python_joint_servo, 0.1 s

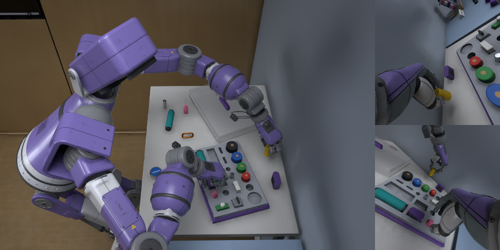R joints 89 55 -74 137 36 -81 67, 437 -121 112, 2 -1 -100, 98 22 1, 31, tips 15 24 124, 24 70 125, 6 70 126, -10 40 65. L joints 107 25 -84 72 71 -48 -13, 666 36 104, 22 14 -96, -53 85 1, 19, tips 16 -29 125, 23 -63 125, 6 -62 126, -10 -41 59. Torso joints 380. Base. Camera 351 -761 1141, 1 66 -75, 100 -1 0
right.servo_j([1.556, 0.968, -1.292, 2.398, 0.633, -1.406, 1.167])
right.gripper.move(0.031)
right.move_thumb(0.015, 0.024, 0.124)
right.move_index(0.024, 0.070, 0.125)
right.move_middle(0.006, 0.070, 0.126)
right.move_ring(-0.010, 0.040, 0.065)
left.servo_j([1.867, 0.429, -1.468, 1.260, 1.241, -0.836, -0.227])
left.gripper.move(0.019)
left.move_thumb(0.016, -0.029, 0.125)
left.move_index(0.023, -0.063, 0.125)
left.move_middle(0.006, -0.062, 0.126)
left.move_ring(-0.010, -0.041, 0.059)
torso.move(0.380)
base.move(0.000, 0.000, 0.000)

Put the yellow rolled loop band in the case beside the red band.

right.servo_j([1.536, 1.144, -1.239, 2.432, 0.695, -1.317, 1.125])
right.move_ring(-0.010, 0.040, 0.066)
left.servo_j([1.884, 0.370, -1.496, 1.405, 0.985, -0.950, 0.227])
left.gripper.move(0.004)
left.move_thumb(0.016, -0.040, 0.122)
left.move_index(0.023, -0.059, 0.124)
left.move_middle(0.006, -0.056, 0.124)
left.move_ring(-0.010, -0.041, 0.058)
